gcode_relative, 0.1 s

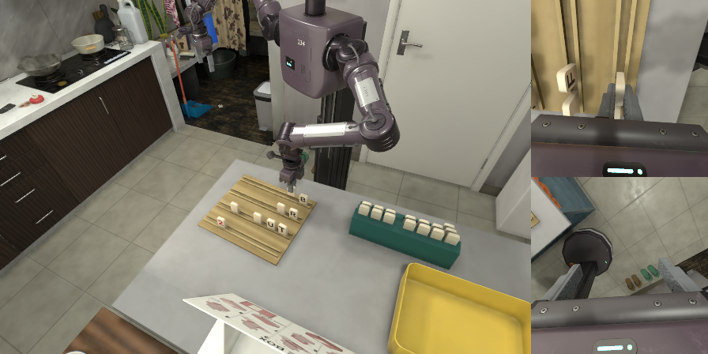R 354 -371 389, 0 0 -100, 0 -100 0, 110. L 326 222 74, 0 -1 -100, -91 -42 0, 11. Base. Camera 826 894 943, -36 -63 -69, -83 55 -6

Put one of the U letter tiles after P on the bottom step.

T2 G91 G1 X-2.1 Y7.3 Z14.1 A0.2 B0.1 C0.3 S0.0
